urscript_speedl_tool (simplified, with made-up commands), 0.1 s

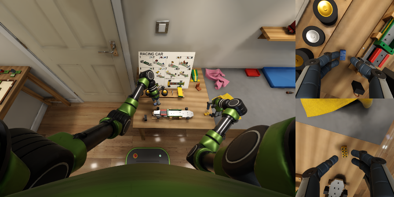R 459 820 326, 0 100 0, 34 0 -94, 31, tips 0 -25 145, 12 24 147, -12 24 147. L 65 821 408, 18 98 -4, 45 -12 -88, 26, tips 0 22 145, 12 -21 147, -12 -21 146. Base. Head 0 62. Camera 1684, 0 88 47, 100 0 0

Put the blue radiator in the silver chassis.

right: speedl(in_tool([0.000, 0.000, 0.000, 0.00, 0.00, 0.00]), a=5)
right: rq_move(192)
right: set_thumb([0.000, 0.000, 0.000])
right: set_index([0.000, 0.000, 0.000])
right: set_middle([0.000, 0.000, 0.000])
left: speedl(in_tool([0.000, 0.000, 0.000, 0.00, 0.00, 0.00]), a=5)
left: rq_move(203)
left: set_thumb([0.000, 0.000, 0.000])
left: set_index([0.000, 0.000, 0.000])
left: set_middle([0.000, 0.000, 0.000])
set_base([0.000, 0.000, 0.00])
set_head([0.00, 0.00])
